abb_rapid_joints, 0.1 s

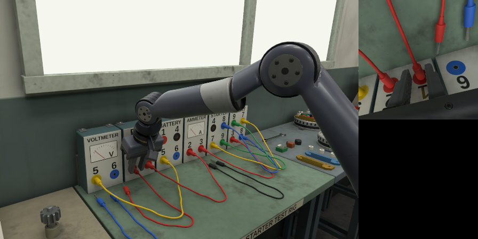R joints -33 50 56 -11 52 27, 636 328 54, 40 8 -91, -19 98 0, 24. Torso joints 388. Base. Camera -78 557 423, 85 -44 -28, -45 -89 3
MoveAbsJ [-32.5,50.1,55.9,-11.1,51.6,26.9], vmax, fine, tool0;
g_MoveTo 24.2;
Set_torso [388.0];
Set_base [0.0,0.0,0.0];

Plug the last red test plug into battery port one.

MoveAbsJ [-35.6,46.7,60.4,-16.3,49.6,36.1], vmax, fine, tool0;
